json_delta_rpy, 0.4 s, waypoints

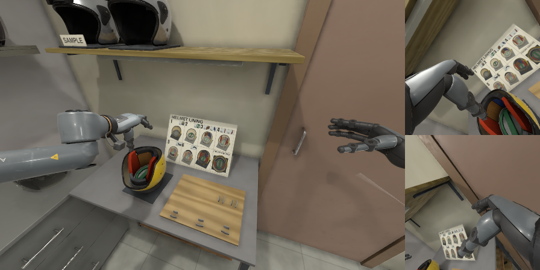R 477 -393 382, 46 86 -23, 89 -45 10, 96, tips 17 -13 122, 29 106 123, 6 107 125, -18 107 121. L 610 224 298, 41 0 -91, -84 39 -38, 93, tips 17 8 123, 29 -102 125, 6 -102 125, -13 -40 67. Base. Camera 138 -2 615, 83 -2 -55, -2 -100 0

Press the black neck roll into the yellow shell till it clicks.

{"right": {"position": {"x": 0.2, "y": -1.0, "z": -0.1}}, "left": {"position": {"x": -2.4, "y": -1.2, "z": 1.0}, "rotation": {"roll": -0.2, "pitch": -0.5, "yaw": -1.1}, "grip": 0.98, "thumb": {"thumb_x": 0.1, "thumb_y": 0.4, "thumb_z": -0.2}, "index": {"index_x": -0.3, "index_y": -0.1, "index_z": 0.2}, "middle": {"middle_x": 0.0, "middle_y": -0.3, "middle_z": 0.3}, "ring": {"ring_x": -0.1, "ring_y": 0.0, "ring_z": -0.4}}}
